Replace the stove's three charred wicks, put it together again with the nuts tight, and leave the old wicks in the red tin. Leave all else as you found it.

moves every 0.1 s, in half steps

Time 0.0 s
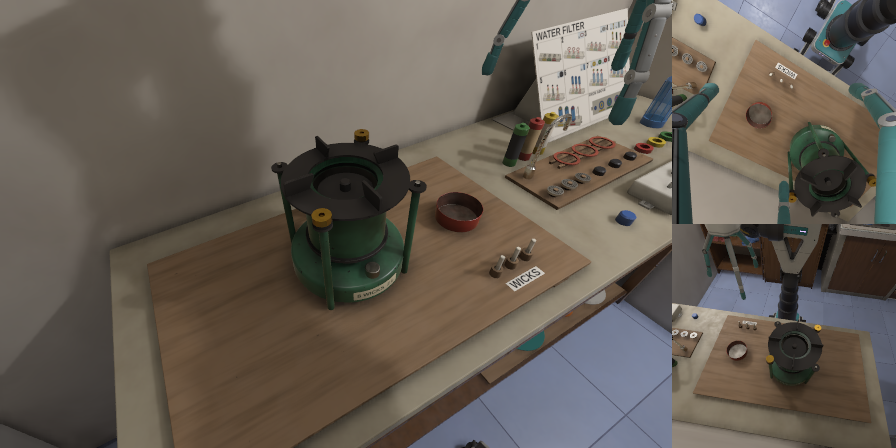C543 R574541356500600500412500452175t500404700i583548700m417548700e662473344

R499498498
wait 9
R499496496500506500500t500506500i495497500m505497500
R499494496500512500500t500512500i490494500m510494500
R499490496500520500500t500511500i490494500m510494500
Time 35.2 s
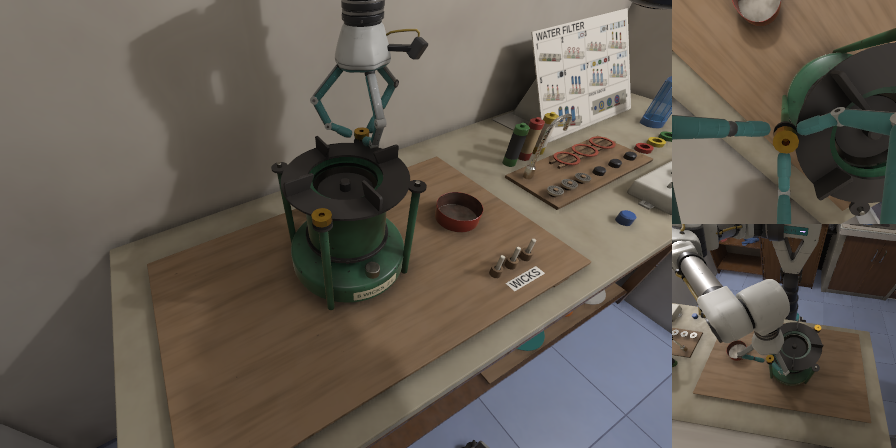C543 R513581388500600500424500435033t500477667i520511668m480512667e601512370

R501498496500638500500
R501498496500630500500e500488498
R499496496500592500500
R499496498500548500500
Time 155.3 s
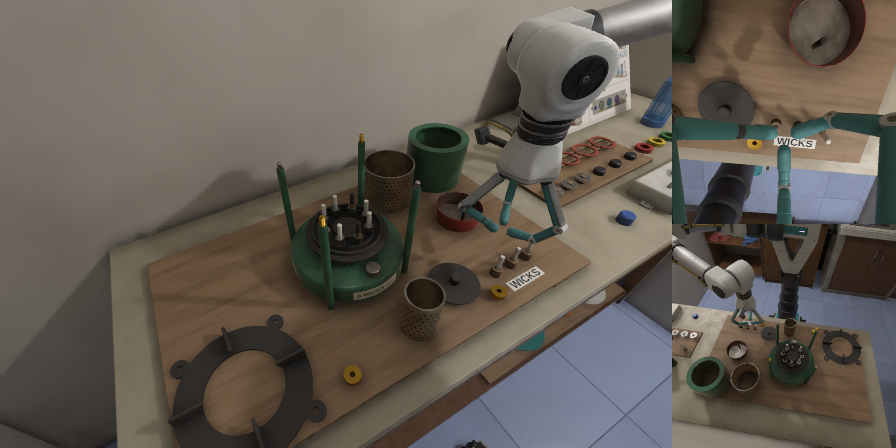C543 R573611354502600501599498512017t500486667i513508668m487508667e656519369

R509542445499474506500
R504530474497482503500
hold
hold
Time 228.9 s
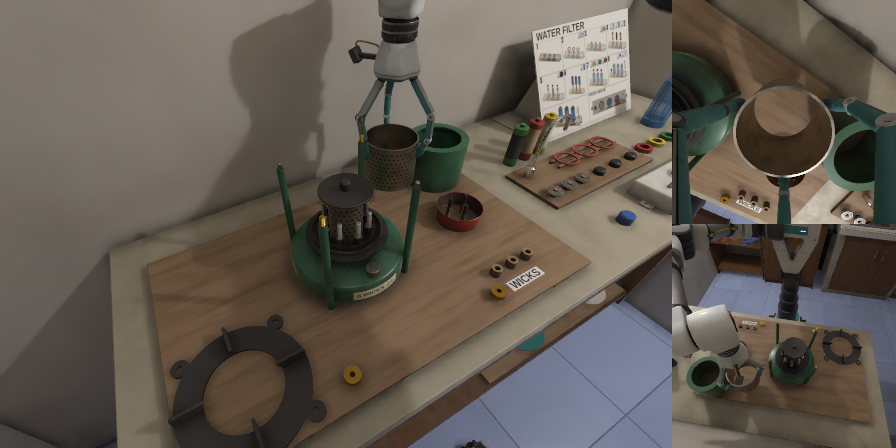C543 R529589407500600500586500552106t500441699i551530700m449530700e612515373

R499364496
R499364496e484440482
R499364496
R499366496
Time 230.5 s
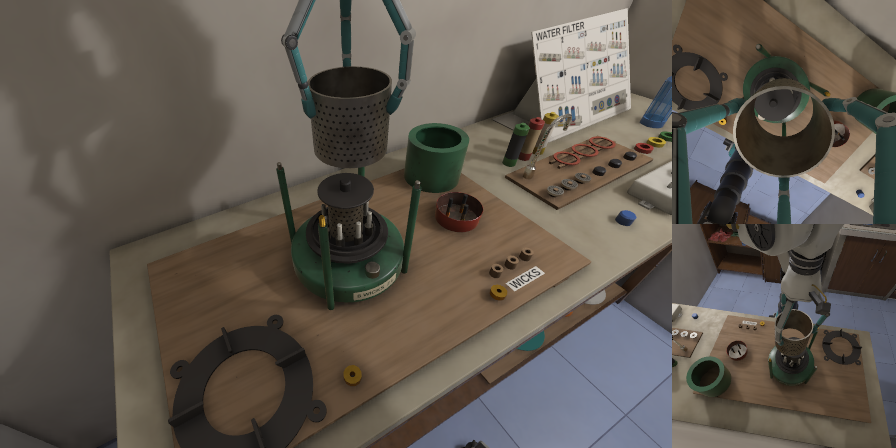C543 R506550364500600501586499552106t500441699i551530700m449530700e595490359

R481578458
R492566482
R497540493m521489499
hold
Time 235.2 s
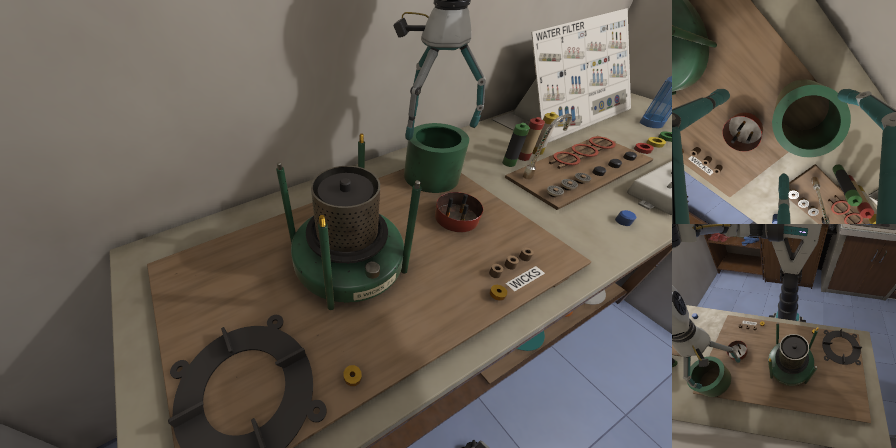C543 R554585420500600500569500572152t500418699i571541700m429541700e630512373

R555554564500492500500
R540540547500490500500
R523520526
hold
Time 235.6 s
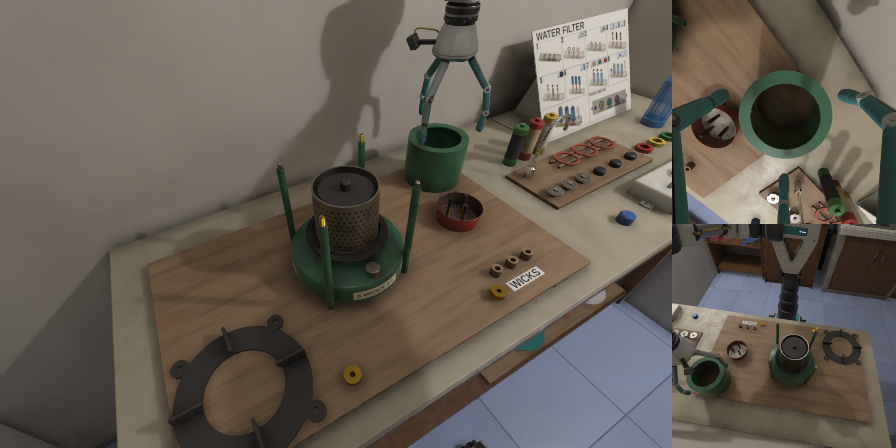C543 R561592428500600499565501576152t500418699i571541700m429541700e632518374

hold
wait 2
Rt500499500i501501500
Rt500496500i504502500m496502500
Rt500491500i508504500m492505500
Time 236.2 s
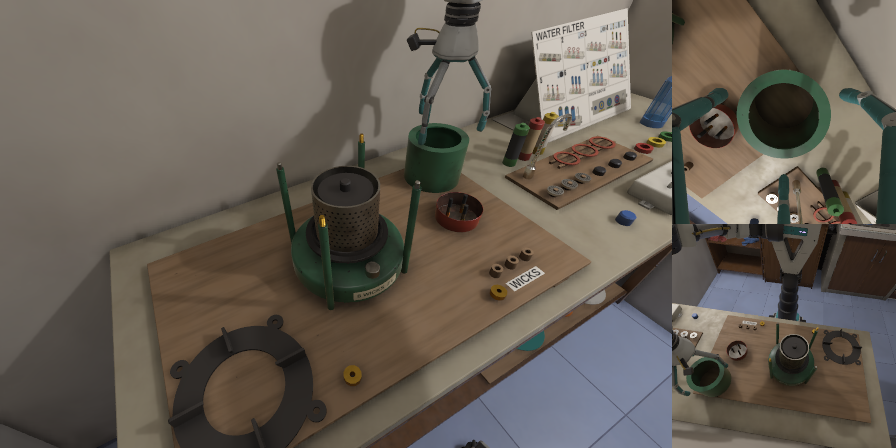C543 R561592428500600500565500576159t500414699i574543700m426543700e632518374

Rt500489500i510505500m490506500
Rt500492500i508504500m493504500
Rt500496500
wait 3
R499512496t500506500i495497500m505497500
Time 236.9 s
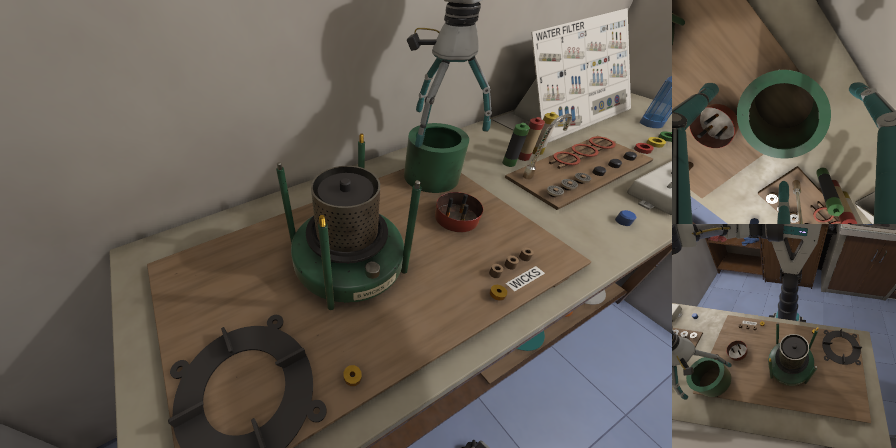C543 R561592428500600500565500576175t500404699i584548700m417548700e632518374

R499528496t500512500i490495500m510495500
R499548496t500512500i491495500m510495500
R499558496t500502501i498499501m503499501
R499558496t500508502i490494502m510494502
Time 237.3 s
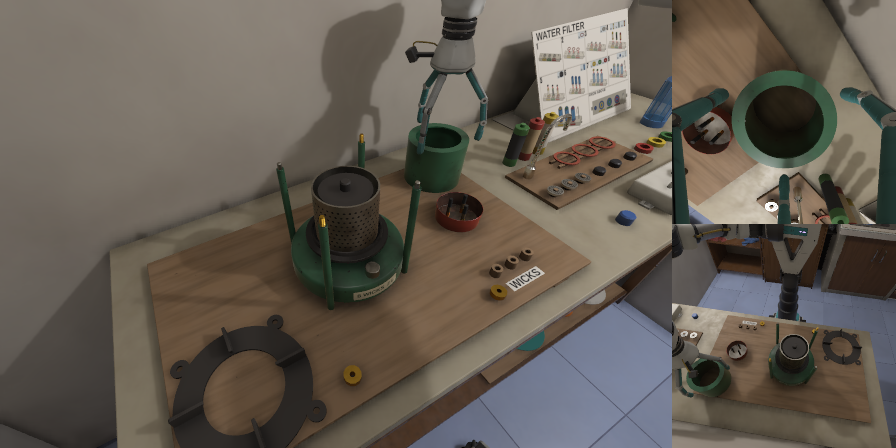C543 R560599428500600499565500576157t500416700i574543700m427543700e632521374

R499548496502500500500t500502499i498499499m502499499e497520503
R499528498
Rt500501500i499499500m501499500
R499500496t500499500i501500499m498500499
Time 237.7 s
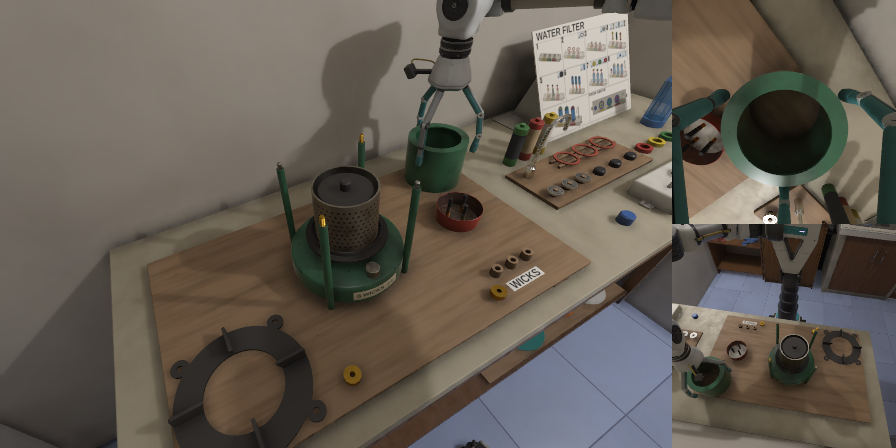C543 R560606428500600500565500576149t500419700i571541700m430541700e632523375

Rm498501500
hold
Rt500503500i497499500m503499500
Rt500505500i494497500m504498500
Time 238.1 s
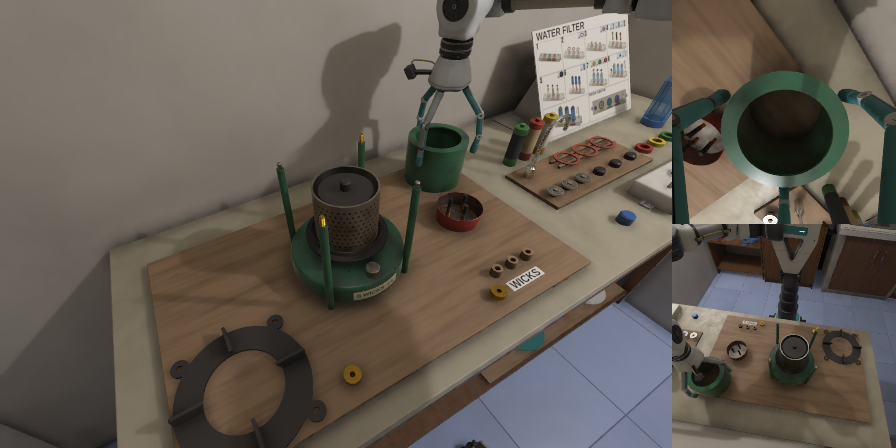C543 R560606428500600500565500576147t500420699i569540699m431540700e632523375

Rt500505500m504498500
Rt500505500i495497500m504497500
Rt500505500i495497500
Rt500505500i494497500m504497500
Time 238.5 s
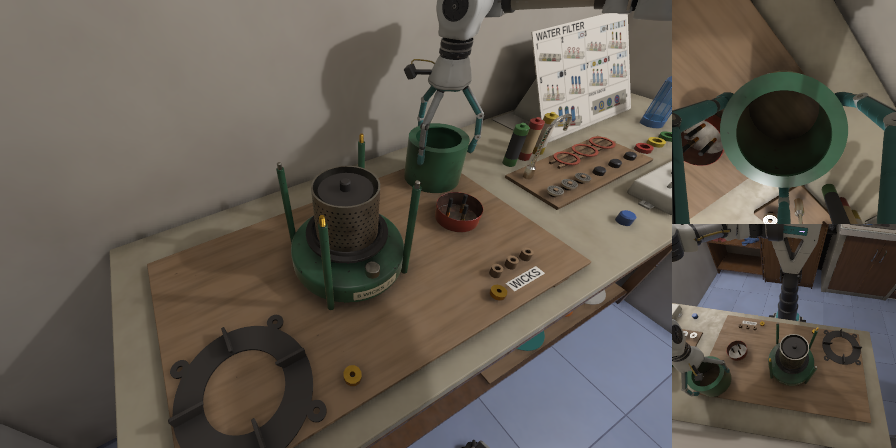C543 R560606428500600500565500576135t500426699i564537699m435537700e632523375

Rt500505500i500500501m504498500
Rt500502500i497498501m502499500
Rt500508501i488493501m509495501
Rt500514501i479487501m517489502
Rt500517501i476486501m522487502
Rt500517501
Rm522488501
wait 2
R499480498
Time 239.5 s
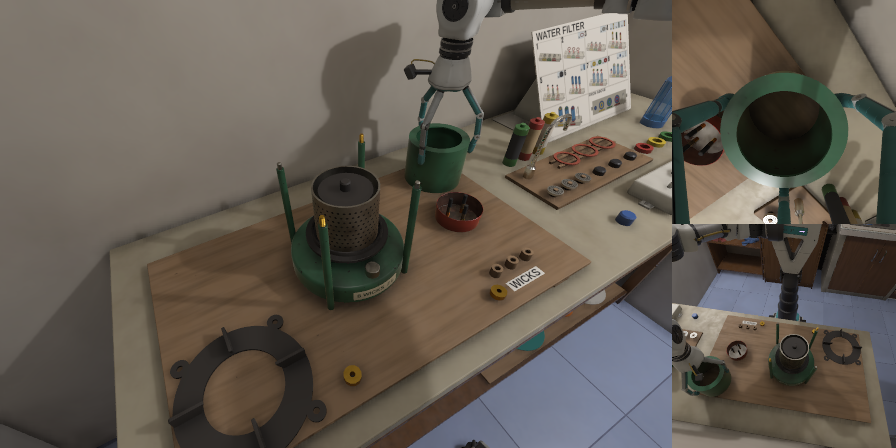C543 R560606428500600500565500576131t500429699i562536699m437537700e632523375

R497460495500498500500
R488428483500496500500
R476404470
R464392454500496498500
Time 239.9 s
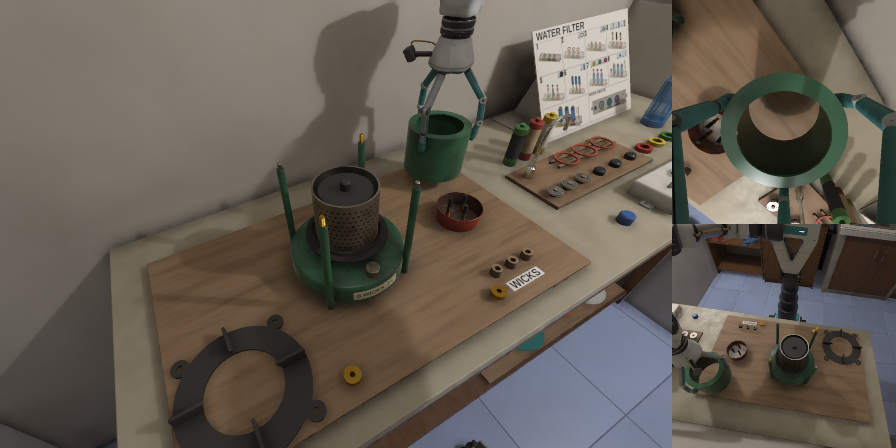C543 R558594425500600500564500577131t500429699i562536699m437537700e632519374

R456390444
R451394439500496500500
R449396437500496500500
R451396437500496500500
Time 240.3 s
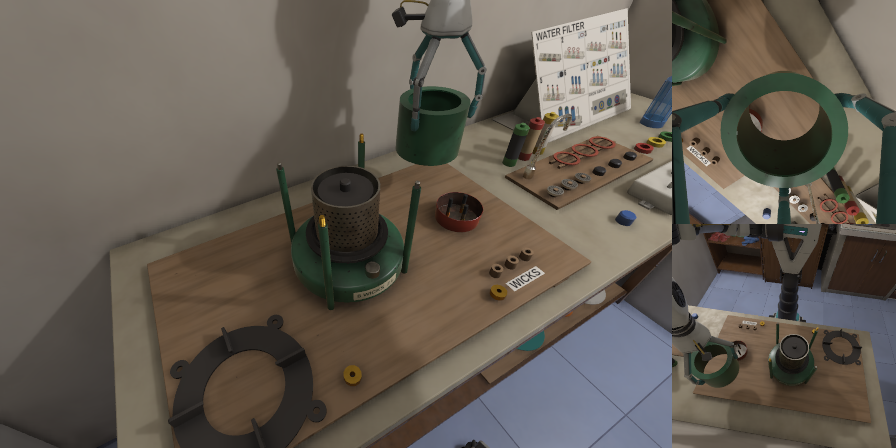C543 R550576415500600500562500578131t500429699i562536699m437537700e629510373

R449394437e464446485
R451394437500496500500
R449394437
R451396437500496500500
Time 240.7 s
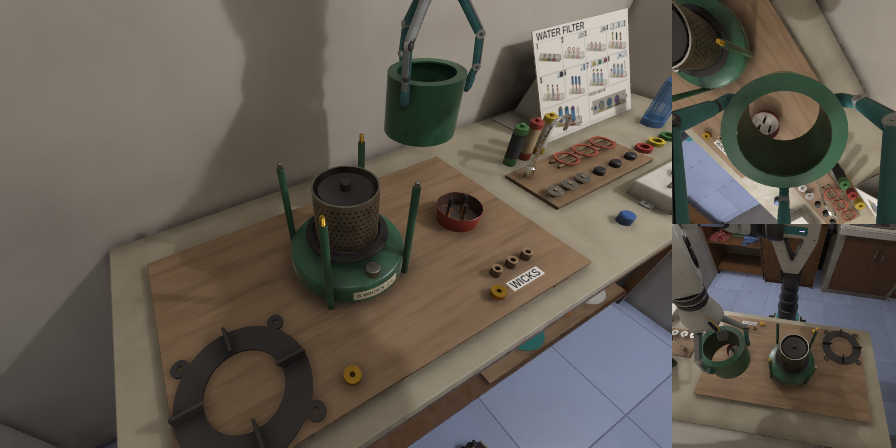C543 R541559405500600501561500579131t500429699i562536699m437537700e623501370

R450400435
R441416426500496500500
R434436416
R425464408500496500500
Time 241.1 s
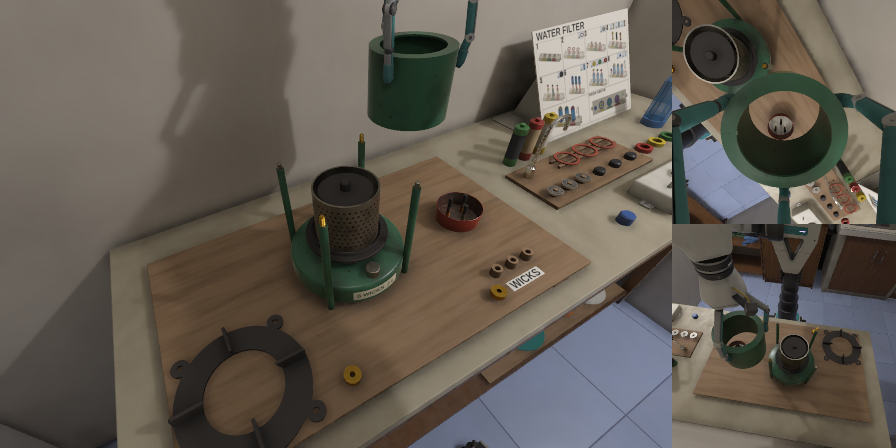C543 R531545393500600501559499581131t500429699i562536699m437537700e615493366

R420482403500496500500
R419494399500496500500e443486482
R419498399500496500500e439486479
R419500399498496500500
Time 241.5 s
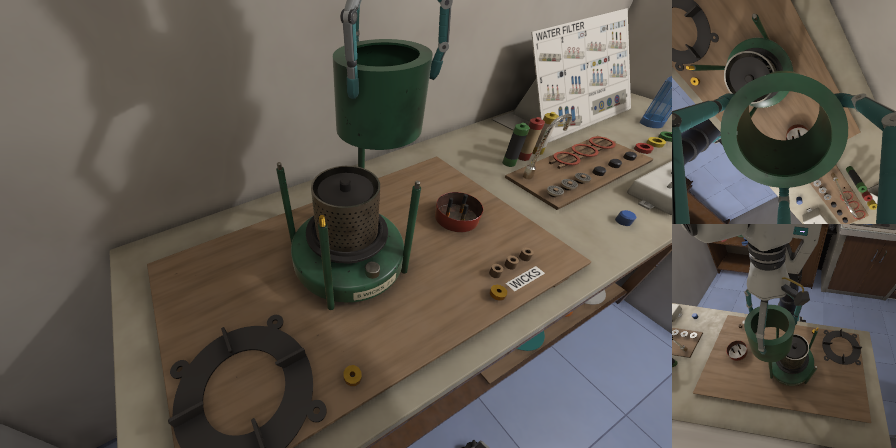C543 R517544376500600501557499582131t500429699i562536699m437537700e605490363

R421508401498496500500
R430532413
R445556429500496502500
R467566455
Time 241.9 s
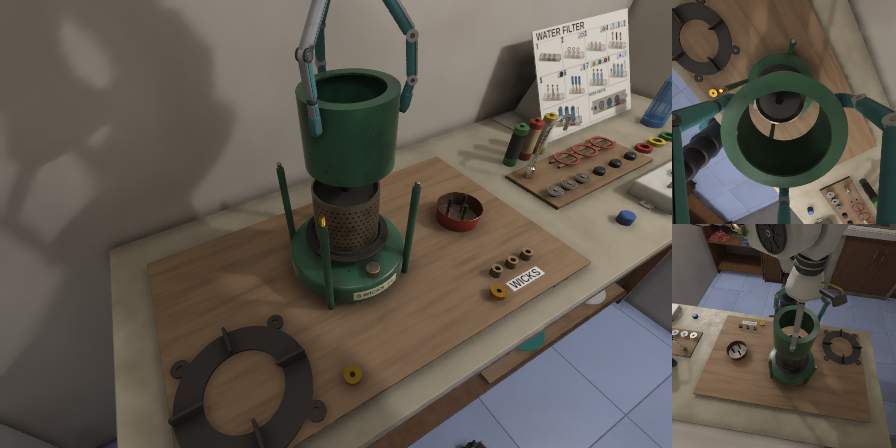C543 R506551362500600500555500583131t500429699i562536699m437537700e594491360

R486556480500496502500
R497534493
hold
hold
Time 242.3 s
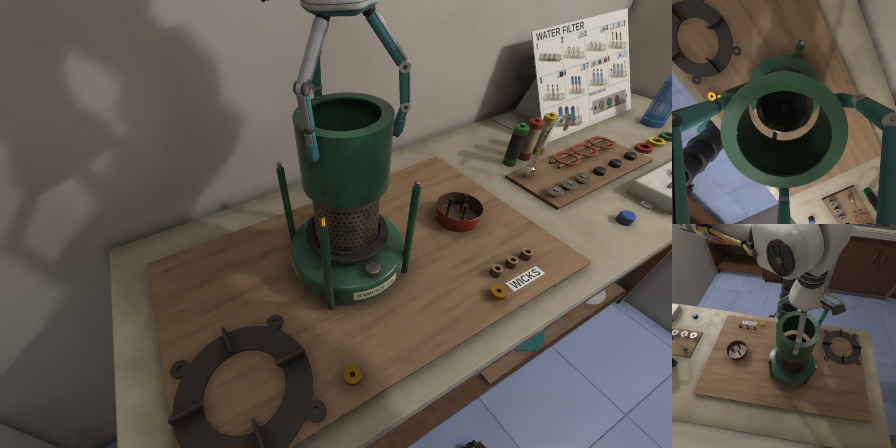C543 R505557360500600500554500584131t500429699i562536699m437537700e594495361

hold
R499510498502500500500
R499526498
R499548498502500500500
R499564496
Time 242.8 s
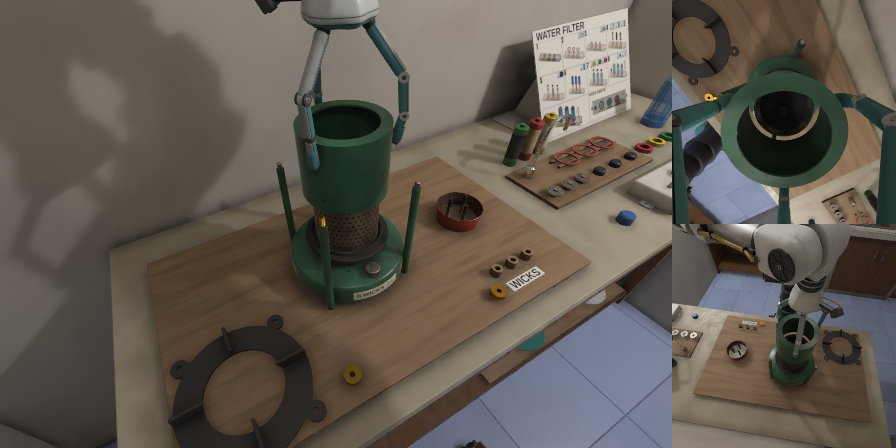C543 R505561361500600501554500584131t500429699i562536699m437537700e594496362

R499574496e503528513
R499578496e499530512
R499574496e499532512
R499566496
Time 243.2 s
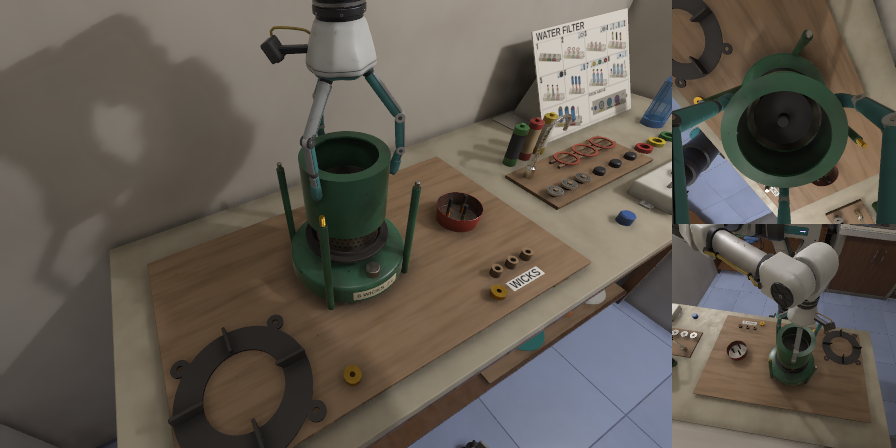C543 R504575360500600501554500584131t500429699i562536699m437537700e594501364

R500552498
R500536498
R501524496
R499518496
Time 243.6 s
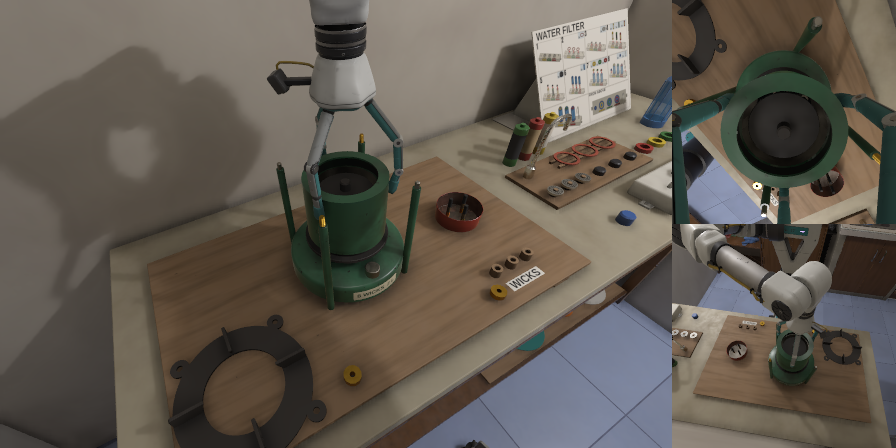C543 R505583360500600501554500584131t500429699i562536699m437537700e594505366

R499512498
hold
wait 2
Rt500513501i483490501m517491501
R499498496502498500500t500504501i494497501m506497501
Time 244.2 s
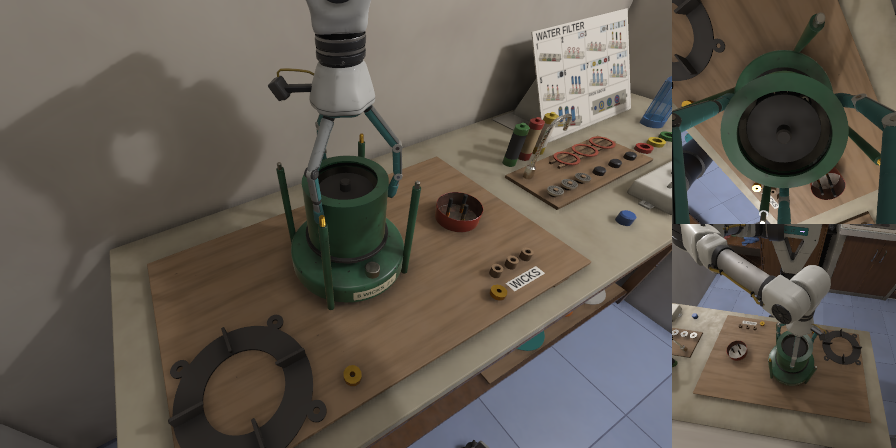C543 R505585361500600501554500584132t500429699i562536699m437537700e594506366

R499498496502496500500t500499500i501500500m499500500
R499496496502494500500t500499500i501500500m499500500
R499488498t500498500i501501500m499501500
R500476498500500500500t500498500i502501500m498501500
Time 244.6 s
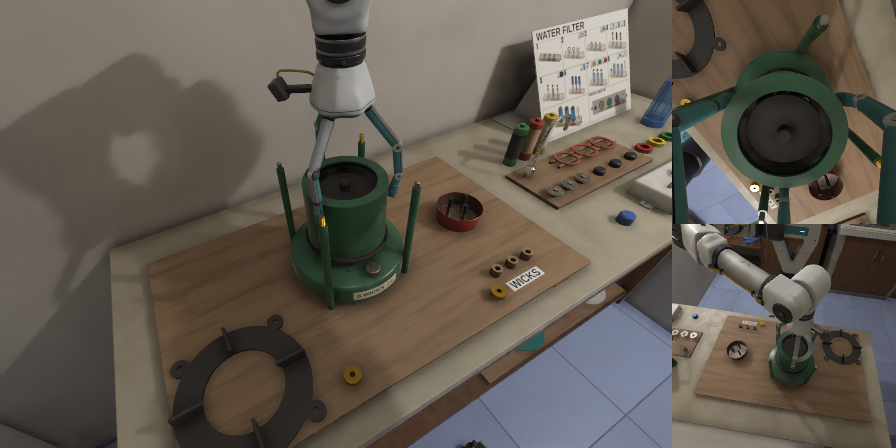C543 R505585360500600501552499585136t500427699i564538699m435538699e594506366

R500458498t500494500i504502500m495503500
R499446498500504500500t500491500i507504500m493504500
R499448498500504500500t500494500i505503500m496502500
R499458496
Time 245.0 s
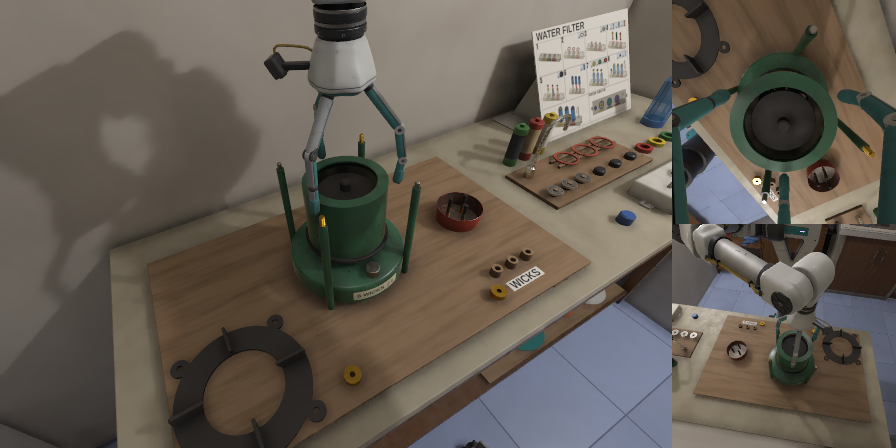C543 R505577361499600501554500584152t500418699i571541699m429541700e594503365

hold
hold
hold
R499496498
hold
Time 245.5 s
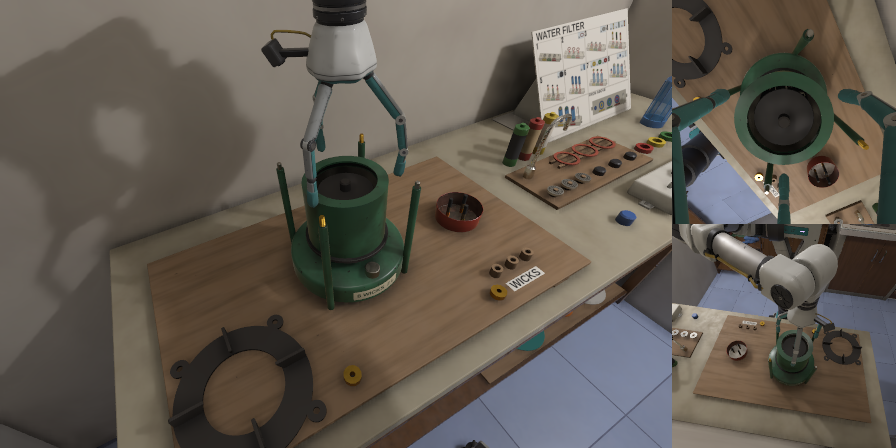C543 R505574361499600501554500584152t500418699i571541699m429541700e594502365

R499494496t500503500i497498500m502499500
R496486489501490504500t500509500i493495500m507496500
R491472479502480507500t500513500i490494500m510494500
R480462454502474511500t500513500i489494500m510494500
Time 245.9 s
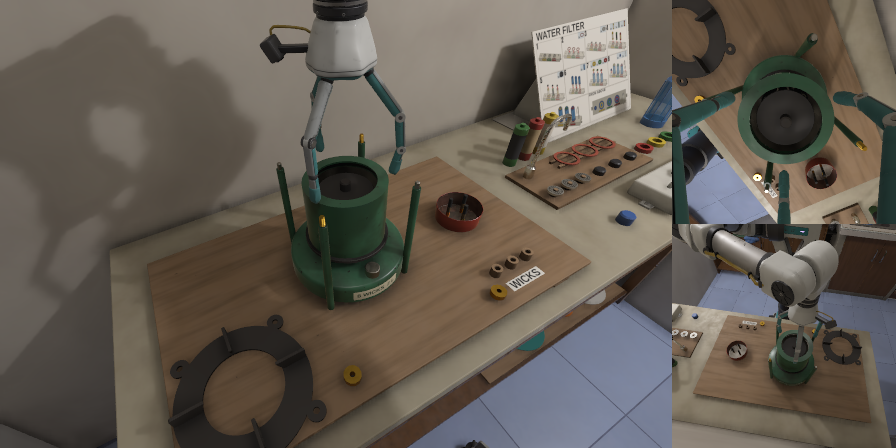C543 R504572359497600501550500587134t500428699i564537699m436537700e595501364

R468460429502472511500t500513500i489494500m510494500
R454468407502470511500t500513500i489494500m510494500
R446476397504470509500t500512500i489494500m510494500e460482476
R444480392504470511500t500512500i489494500m510494500
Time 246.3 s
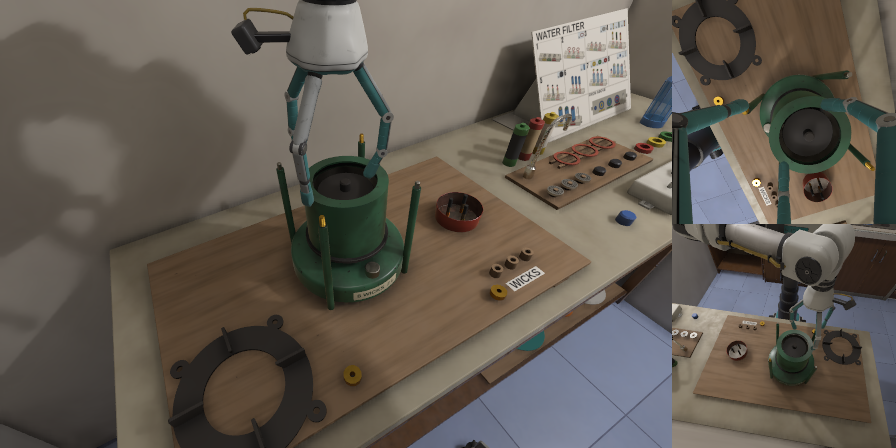C543 R497566346491600501534502594101t500445699i549529699m449529700e590498362

R444482390504472511500t500512500i489494500m510494500
R446482390504472511500t500512491i490494496m510494500
R445484392504472509500t500512480i490494485m510494492
R447496395504470509500t500512471i490494474m510494481
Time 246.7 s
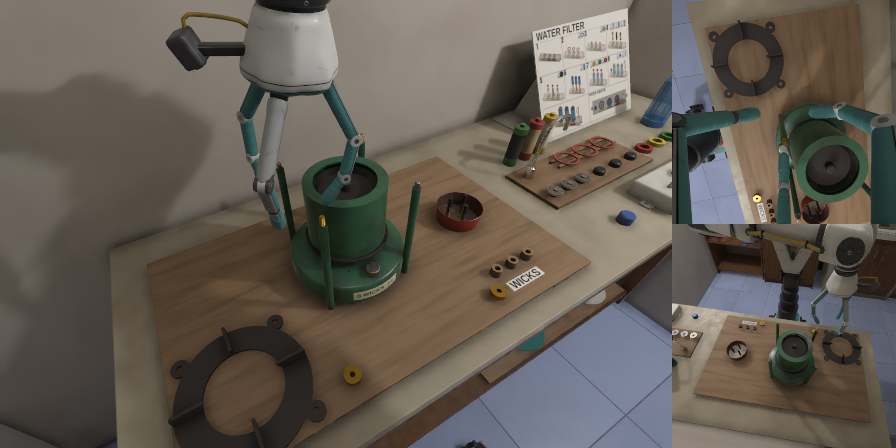C543 R487564328485599502517501598066t500463688i534520693m463521697e582495356

R448514397505470512500t500511479i490494475m510494471
R460550417505470512500t500511490i491495485m509495478
R472582438505472512500t500510498i492495495m509495489e472534497
R484606463505472512500t500505500m508495497
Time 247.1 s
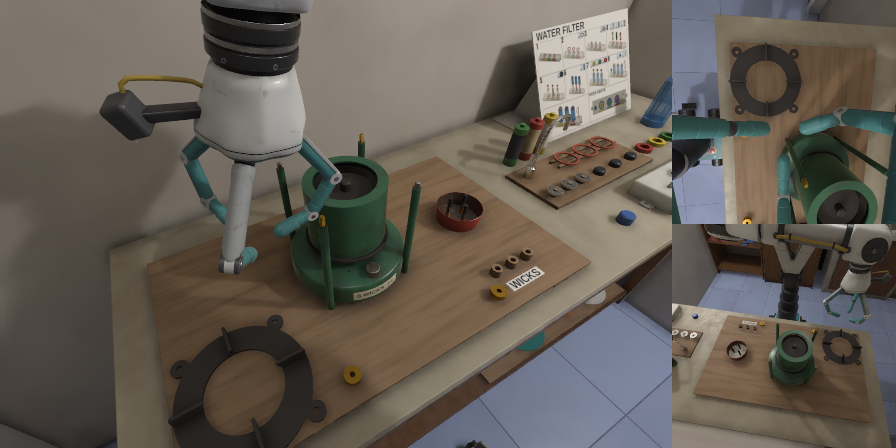C543 R479570313478598502499498600035t500478667i521512668m477513668e574498352

R492614480507472512500t500504500i495497499m505497499
R497618487508470510500i496498500m505498500
R500620492508472510500t500502499i498499499m502499499
R499620494508472510500t500505497i495497497m506497497
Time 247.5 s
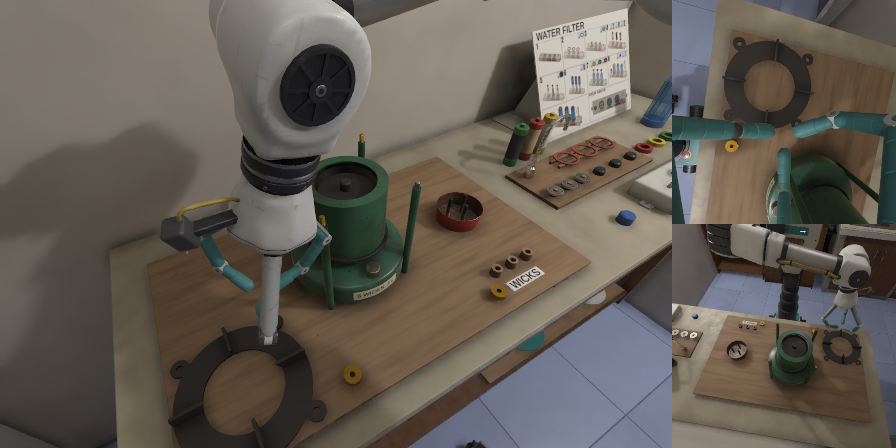C543 R477591310472596502483493598023t500482667i516509667m484509667e572507355

R501620494510472511500t500501500i499499500m501499500
R501616494510472511500t500503499i496498499m504498499
R501610494510472511500t500498502i502501502m498501502e496554509
R501590496510472511500e500540508
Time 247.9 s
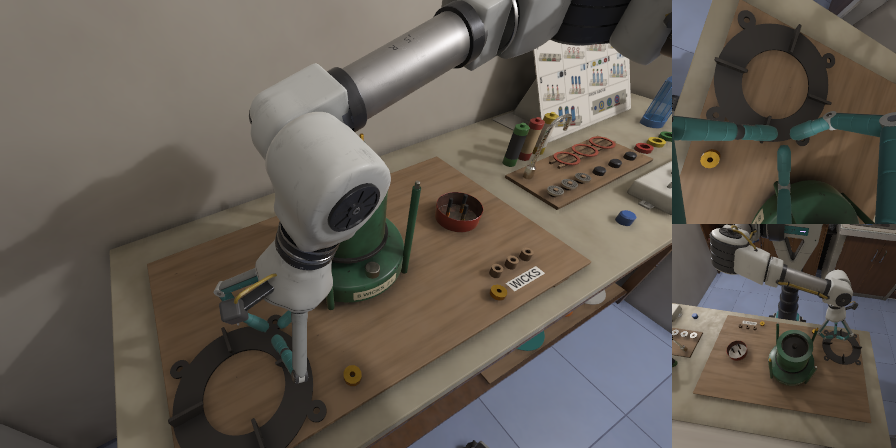C543 R477611309465594502467486593017t500485666i512507666m487508666e571518358

R503566497512474511500e502528507
R503536497508482508500
R501516496
hold
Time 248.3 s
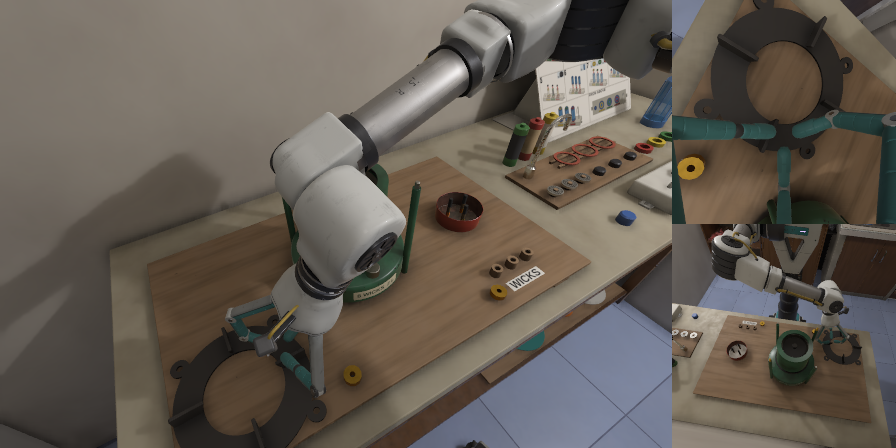C543 R477620309460592502457479588021t500483667i515508668m485509667e572521358

hold
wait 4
R500500500
hold
hold
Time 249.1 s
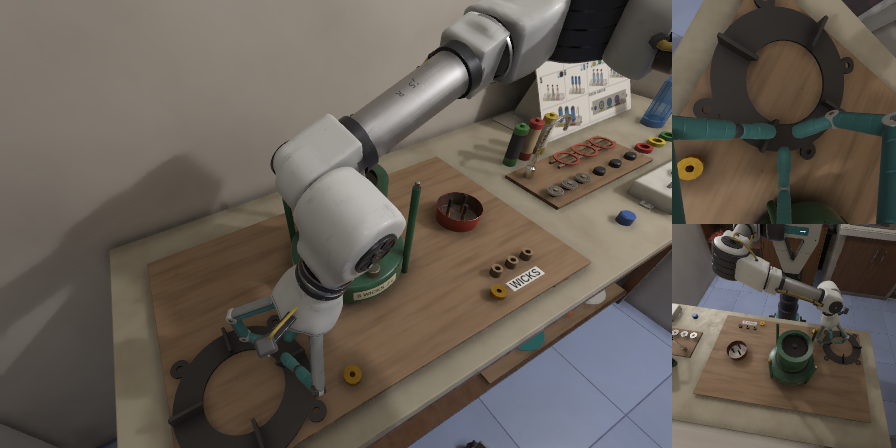C543 R477620309460592502457480588021t500483667i515508668m485509667e572522358

R499512496
R499524494
R499540494500498500500
R499546496
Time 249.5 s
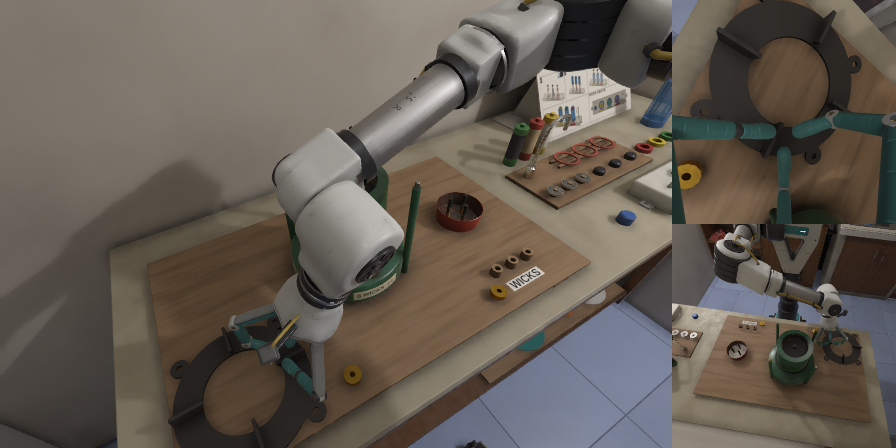C543 R477625309460592502457480588021t500483667i515508668m485509667e571524358

R499546496
R499540496
R501524496
R501512496
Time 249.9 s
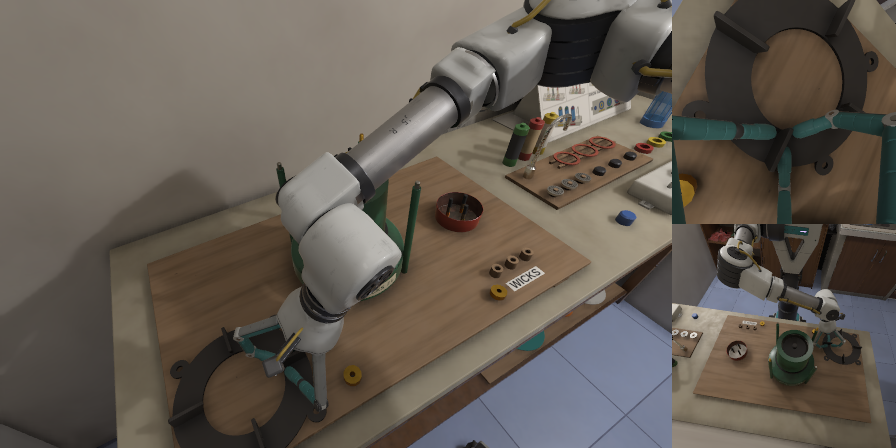C543 R477631309460592502456480588021t500484667i515508668m486509667e570528358

R500506498t500499501
Rt500498501m499499501
hold
Rt500501501i497499500m501498501
Rt500504501i496498500m503497501
Ri496497500
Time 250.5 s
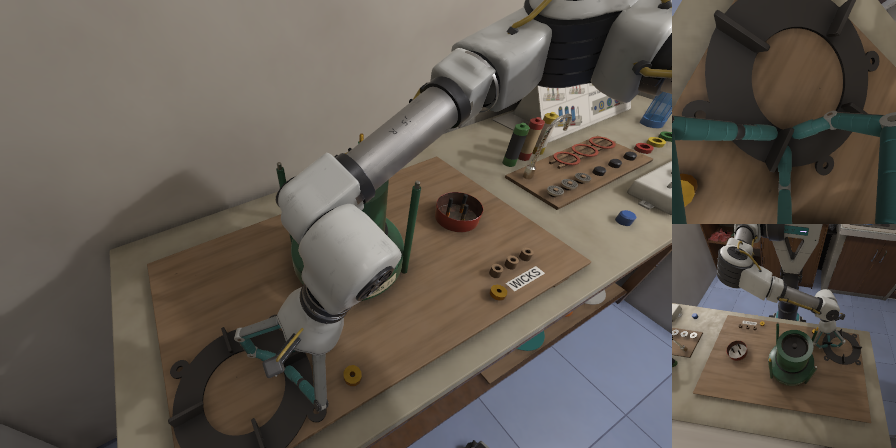C543 R477631309461592502456480588016t500486666i512507668m488508666e570528358

Rt500504501i496497500m503497501
Rt500504501i496497500m503497501
Rt500499501i495498500m503497501
Ri495497499m499500501
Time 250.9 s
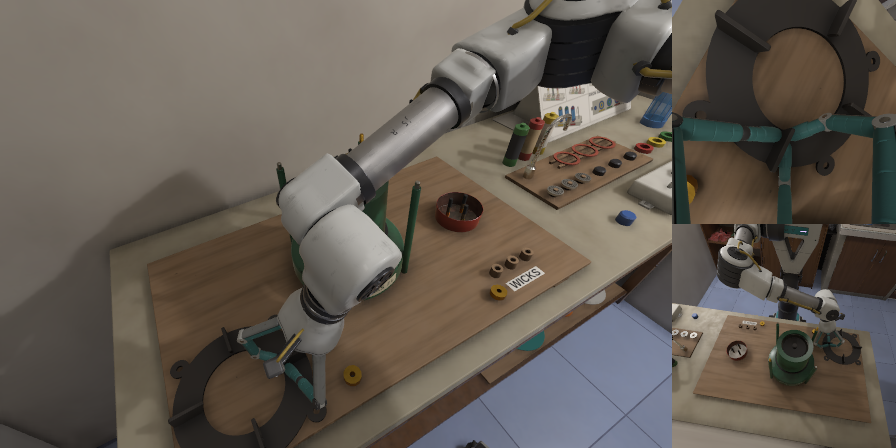C543 R477631309460592502456480588007t500490667i508505668m492505667e570528358

Ri495496499
Rt500500501i500499499m499500501
Rt500509495i489493492m510493494
Rt500518487i479487482m521487485
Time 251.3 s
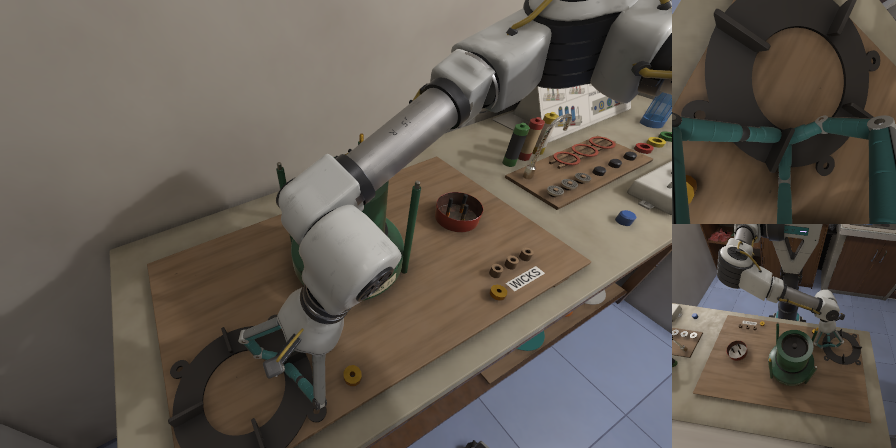C543 R477631309460592502456480588002t500491665i504504666m494504665e570529358

Rt500524482i473483476m526484478
Rt500522484
Rm526484479
Rt500520487i476484480m524485481
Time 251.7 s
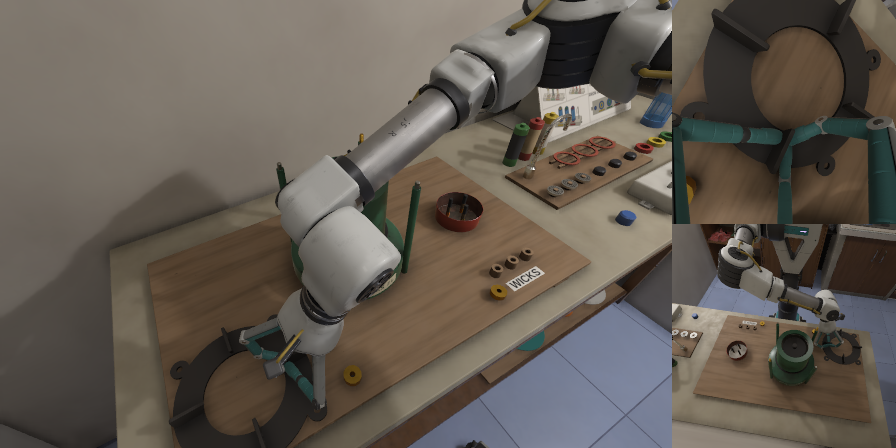C543 R477631309461592502456479588001t500492664i504504666m495504665e569528358

Rt500521486i475483479
Rt500517490i479486484m520487485
Rt500516490i480486485m519487486
Rt500520487i476484481m523485482
R499500498499500504500t500522485i474483478m526484479
R499498498500502508500
R499498498499504514500
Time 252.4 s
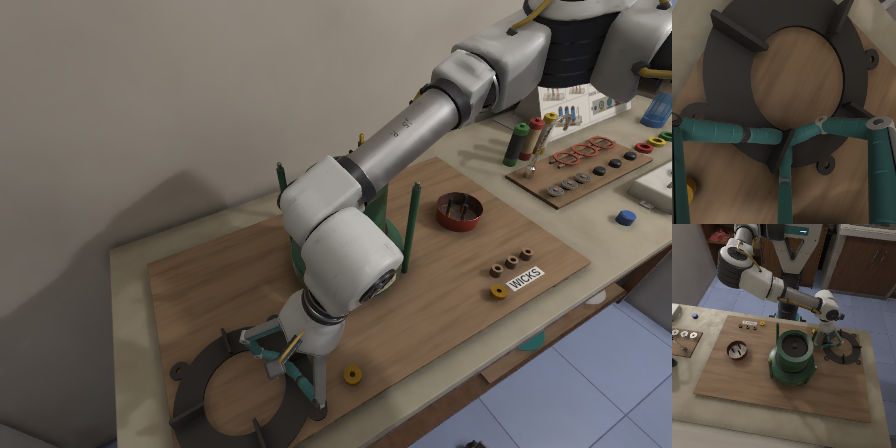C543 R477631309459591502457478588000t500492664i504504666m495504665e570528358

R499496498498504516500
R499492498499504514500
R499486498497502512500
R499476496498502508500t500522484
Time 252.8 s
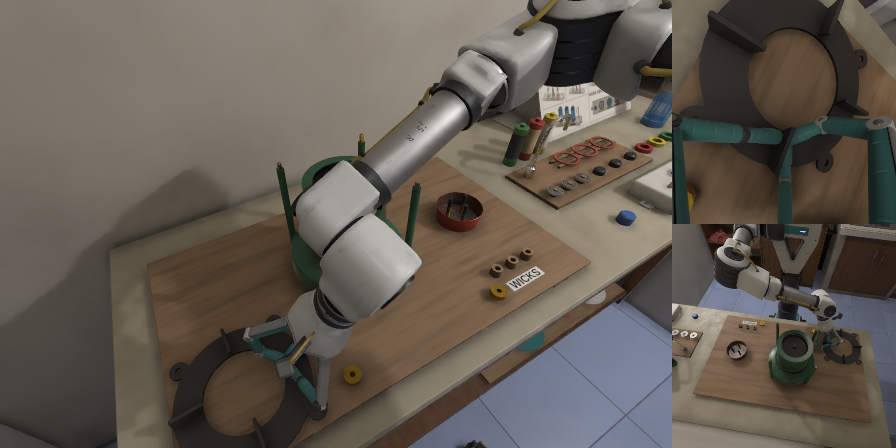C543 R476631309452588503461476589000t500492664i504504666m495504666e572529359

R499470498i474483477
R499476496e504482501
R499484496500500502500
hold
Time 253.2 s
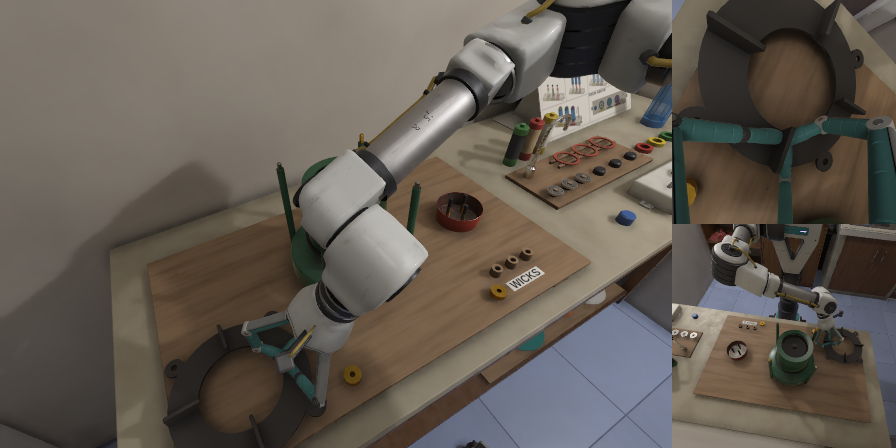C543 R476627309450587503462475589000t500492664i504504666m495504666e573526360

hold
hold
R500480500
R502458500
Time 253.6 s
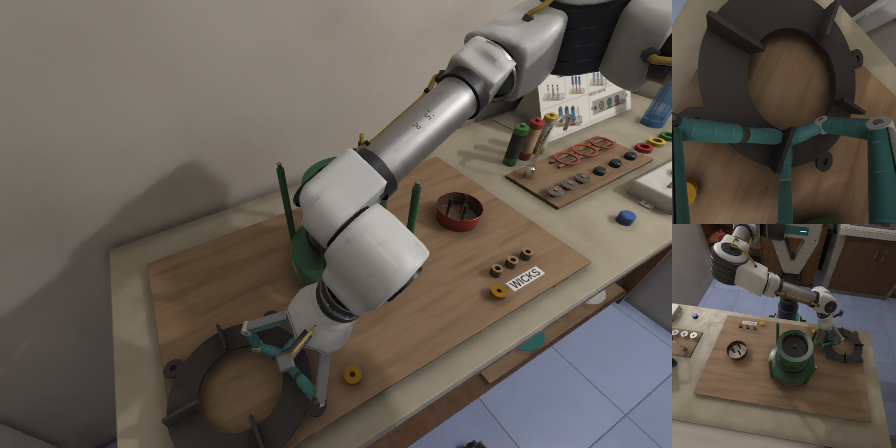C543 R476626309450587503462475589000t500492664i504504666m495504666e573525360

R501424502
R504398501500502502500
R503380503
R503372503
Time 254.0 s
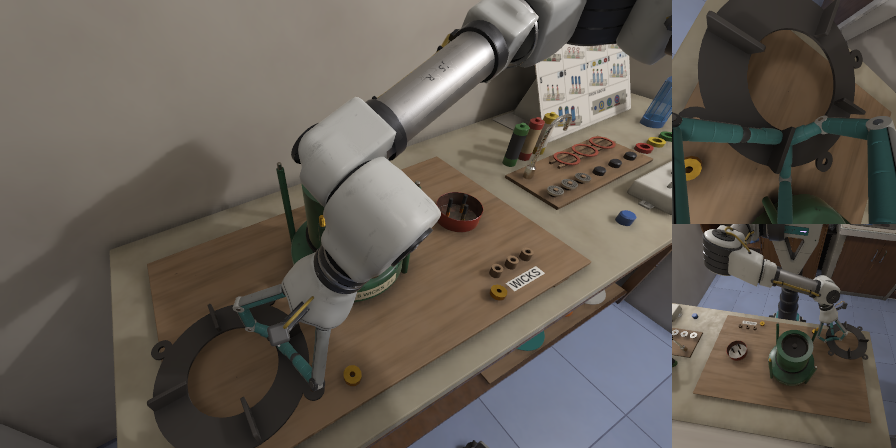C543 R477611310450586503462475589000t500492664i504504666m496504666e577516361

R503370503
R505372505500500500500
R513376515
R522384530500502500500e554446507
